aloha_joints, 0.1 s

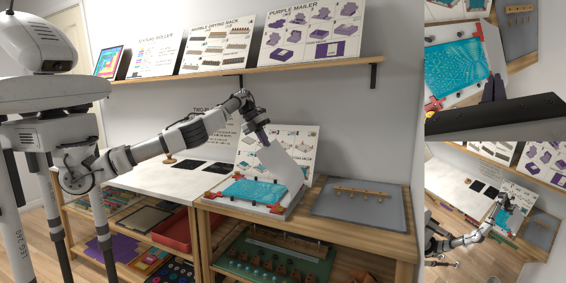R joints -25 104 -86 57 71 -102 0, 724 501 1044, 47 -10 -88, 86 -20 48, 2. Torso joints 592. Base. Camera 902 -572 1326, -35 91 -23, 93 35 -7
[-0.430, 1.821, -1.497, 0.993, 1.234, -1.781, -0.005, 0.01, 0.592, 0.000, 0.000, 0.000]

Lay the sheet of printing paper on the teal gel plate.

[-0.427, 1.784, -1.474, 1.103, 1.256, -1.816, 0.106, 0.00, 0.593, 0.000, 0.000, 0.000]
